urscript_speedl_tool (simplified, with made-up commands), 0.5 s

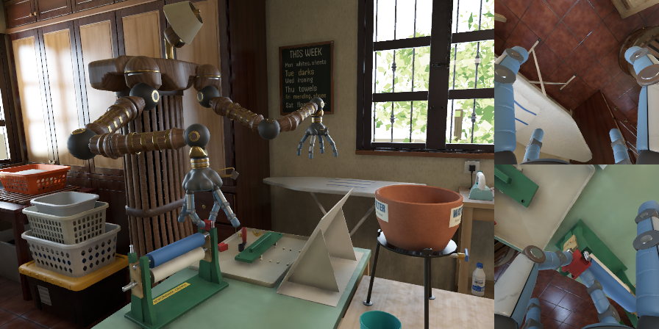R -148 376 1132, 6 99 -9, -61 -4 -79, 23, tips 0 -23 177, 128 0 172, 0 20 176, -123 0 174. L 396 297 2074, 0 100 0, -47 0 -88, 195, tips 0 110 179, 110 0 179, 0 -110 179, -110 0 179. Base. Camera 596, -1 17 99, 100 4 0

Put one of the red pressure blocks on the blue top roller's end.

right: speedl(in_tool([-0.003, 0.001, 0.037, -0.01, 0.01, -0.02]), a=5)
right: rq_move(244)
right: set_thumb([0.000, 0.000, 0.000])
right: set_index([0.000, 0.000, 0.000])
right: set_middle([0.000, 0.007, 0.004])
right: set_ring([0.002, 0.000, 0.002])
left: speedl(in_tool([0.000, 0.000, 0.000, 0.00, 0.00, 0.00]), a=5)
left: rq_move(0)
left: set_thumb([0.000, 0.000, 0.000])
left: set_index([0.000, 0.000, 0.000])
left: set_middle([0.000, 0.000, 0.000])
left: set_ring([0.000, 0.000, 0.000])
set_base([0.000, 0.000, 0.000])
